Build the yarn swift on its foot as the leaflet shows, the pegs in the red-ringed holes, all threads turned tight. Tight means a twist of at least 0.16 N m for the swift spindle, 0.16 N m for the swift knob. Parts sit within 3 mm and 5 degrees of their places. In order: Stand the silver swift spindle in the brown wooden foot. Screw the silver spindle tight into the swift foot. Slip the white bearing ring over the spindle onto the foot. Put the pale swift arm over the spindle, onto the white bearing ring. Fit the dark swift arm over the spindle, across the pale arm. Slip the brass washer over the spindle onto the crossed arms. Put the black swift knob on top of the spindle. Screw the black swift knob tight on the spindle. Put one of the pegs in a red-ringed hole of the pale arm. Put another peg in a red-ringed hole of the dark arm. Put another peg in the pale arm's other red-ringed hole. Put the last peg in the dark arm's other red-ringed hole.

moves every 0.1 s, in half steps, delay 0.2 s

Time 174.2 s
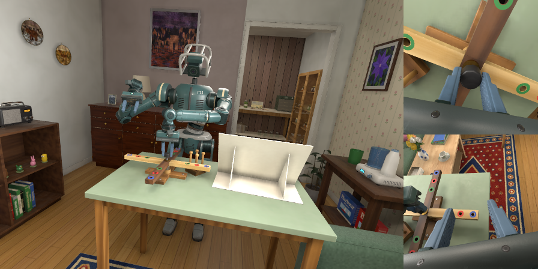C514 R405543522507564424400500490052e368565600 L461592499500600500400500500030e530539531

L500510500
L500508500
L500508500
L500506500
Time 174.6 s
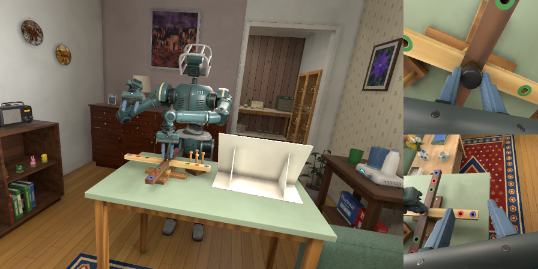C514 R405543522507564424400500490052e368565600 L462594498500600500400500500030e529540532

L500508500
hold
L500500500
hold
hold
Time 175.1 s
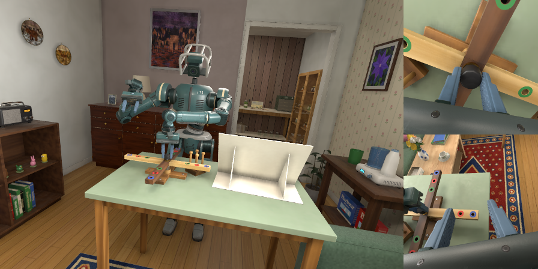C514 R405543522507564424400500490052e368565600 L461594498500600500400500500030e529540532

hold
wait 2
L500500500500544500500
L500502500500590500500
L500502500500612500500
